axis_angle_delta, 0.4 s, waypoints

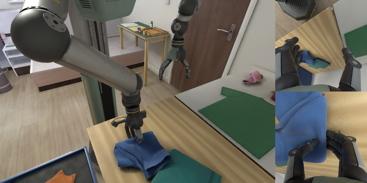R 389 -270 20, 18 -10 -98, -84 49 -21, 23, tips 0 -19 142, 23 21 145, 0 21 145, -23 21 145. L 415 43 207, 9 -15 -98, 87 50 1, 122, tips 0 71 145, 23 -69 147, 0 -69 146, -23 -69 147. Base. Camera 624 -618 594, -44 67 -59, 84 55 0

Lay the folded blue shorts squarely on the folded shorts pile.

right position: 0.3 -0.3 0.3; rotation: 0.49 0.87 -0.01 6.7; gripper: 0.0; thumb: 0.0 1.0 -0.2; index: 0.0 -0.6 -0.1; middle: 0.0 -0.6 -0.1; ring: 0.0 -0.6 -0.1
left position: 0.0 0.0 0.0; gripper: 12.1; thumb: 0.0 0.0 0.0; index: 0.0 0.0 -0.1; middle: 0.0 0.0 0.0; ring: 0.0 0.0 -0.1
base: 0.0 0.0 0.0
